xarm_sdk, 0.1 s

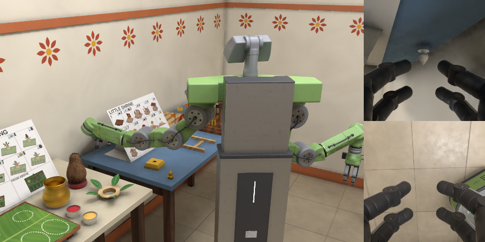R 182 -563 -23, 0 0 -100, -84 54 0, 30, tips 19 -23 147, 18 23 147, -18 23 146, -18 -23 146. L 533 698 69, 81 -13 -58, 16 99 0, 30, tips 19 23 147, 18 -23 146, -18 -23 146, -18 22 146. Base. Camera -1466 321 895, 94 -3 -34, -3 -100 0
right.set_servo_cartesian([181.9, -563.2, -23.5, 179.9, 0.0, -122.9])
right.set_gripper_position(200)
right.move_thumb(18.8, -23.0, 146.8)
right.move_index(18.4, 22.8, 146.7)
right.move_middle(-18.4, 22.5, 146.4)
right.move_ring(-18.4, -22.7, 146.4)
left.set_servo_cartesian([532.6, 698.4, 69.5, 179.6, 54.7, 170.3])
left.set_gripper_position(202)
left.move_thumb(18.6, 22.8, 147.0)
left.move_index(18.4, -23.1, 146.3)
left.move_middle(-18.4, -22.5, 146.4)
left.move_ring(-18.4, 22.5, 146.5)
base.move(0.0, 0.0, 0.0)

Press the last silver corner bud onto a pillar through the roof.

right.set_servo_cartesian([181.6, -563.3, -23.4, 179.8, 0.0, -122.9])
right.set_gripper_position(202)
right.move_thumb(18.8, -22.9, 146.8)
right.move_index(18.4, 23.3, 146.7)
right.move_middle(-18.4, 22.6, 146.4)
right.move_ring(-18.4, -22.8, 146.3)
left.set_servo_cartesian([532.3, 698.1, 70.2, 179.7, 54.8, 170.3])
left.move_index(18.4, -23.0, 146.4)
left.move_middle(-18.4, -22.8, 146.4)
left.move_ring(-18.4, 22.1, 146.1)
base.move(0.1, 0.1, 0.0)
